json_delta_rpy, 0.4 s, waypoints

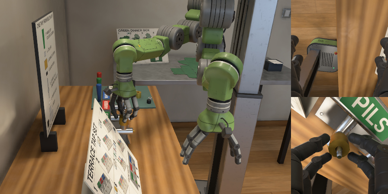R 399 304 148, 0 -1 -100, 78 -63 0, 28, tips 18 -22 147, 18 22 147, -18 22 147, -18 -22 147. L 115 596 188, 0 0 -100, 99 13 0, 126, tips 18 74 147, 18 -74 147, -18 -74 147, -18 74 147. Base. Camera 278 1280 648, 4 -92 -39, -100 -6 4

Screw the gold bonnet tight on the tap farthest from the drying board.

{"right": {"position": {"x": 0.0, "y": 0.0, "z": -2.0}, "rotation": {"roll": -0.1, "pitch": 0.1, "yaw": 39.1}, "grip": 0.22, "index": {"index_x": 0.0, "index_y": -0.1, "index_z": 0.1}, "middle": {"middle_x": 0.0, "middle_y": -0.1, "middle_z": 0.0}, "ring": {"ring_x": 0.0, "ring_y": -0.2, "ring_z": 0.1}}, "left": {"position": {"x": 0.1, "y": -0.5, "z": 0.0}, "rotation": {"roll": 0.2, "pitch": -0.1, "yaw": -0.3}}, "base": {"forward": -0.1, "left": -0.3, "turn_left": 0.0}}
